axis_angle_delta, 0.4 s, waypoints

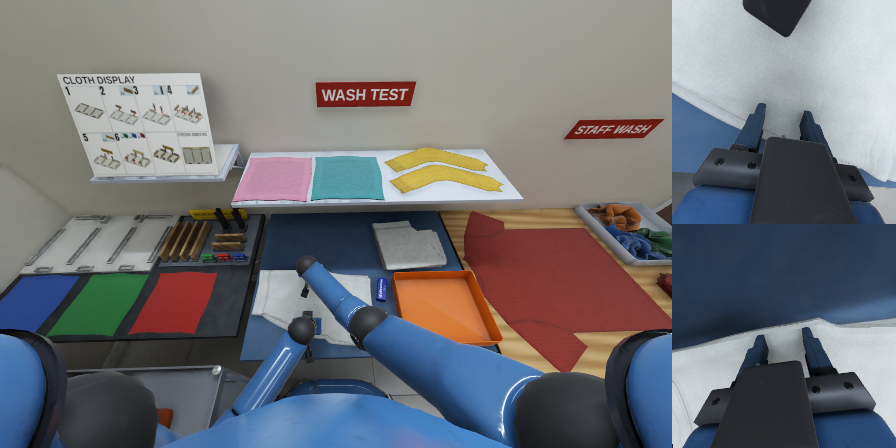R 570 97 805, 37 0 -93, -1 -100 0, 51. L 365 95 805, 37 -1 -93, -1 -100 0, 51. Base. Head 0 50. Camera 107 0 1688, 64 0 -76, 0 -100 0

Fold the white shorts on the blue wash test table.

right position: 0.0 0.0 -0.3
left position: 0.0 0.0 -0.3
base: 0.0 0.0 0.0
